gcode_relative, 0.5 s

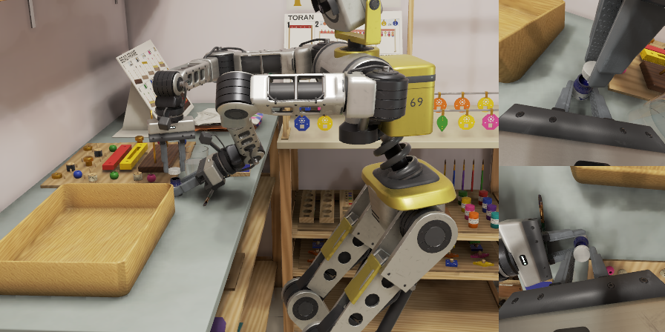R 476 -95 73, 0 0 -100, 100 4 0, 29. L 471 -88 16, 87 -14 -47, -16 -99 0, 31. Base. Camera 506 1539 591, -13 -94 -31, -99 14 -4

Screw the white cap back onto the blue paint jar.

T1 G91 G1 X-0.3 Y5.7 Z-18.2 A0.0 B0.0 C0.0 S0.0
T2 G91 G1 X0.0 Y0.0 Z0.0 A0.0 B0.0 C0.0 S0.3
